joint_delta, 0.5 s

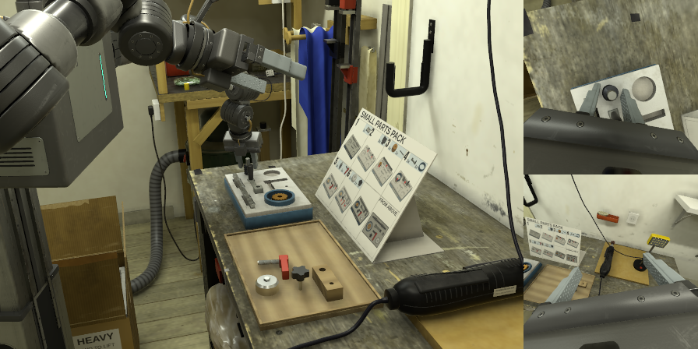R joints 114 60 -74 142 -71 -20 -52, 515 -237 534, 82 37 -43, 53 -78 34, 110. L joints 83 69 -119 107 -68 -34 29, 383 572 84, 8 39 -92, 98 -18 0, 37. Torso joints 930. Camera 549 -1079 722, -7 92 -38, 100 6 -4

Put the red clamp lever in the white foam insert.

R499499500499500500499500 L548532529596446487472497
